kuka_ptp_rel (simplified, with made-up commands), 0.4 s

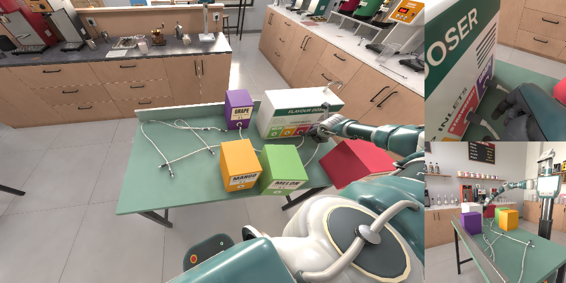R joints 79 93 -118 72 -112 32 -60, 372 -717 82, 50 12 -86, -24 -93 -27, 15, tips 15 26 124, 15 68 125, 6 44 74, -10 40 66, -22 39 59. Torso joints 833. Base. Camera 120 -38 686, 56 -24 -80, -40 -92 0

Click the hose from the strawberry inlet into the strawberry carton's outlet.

PTP_REL {A1 1.52, A2 -2.12, A3 5.14, A4 15.16, A5 -13.26, A6 27.68, A7 34.82}
GRIP(15.3)
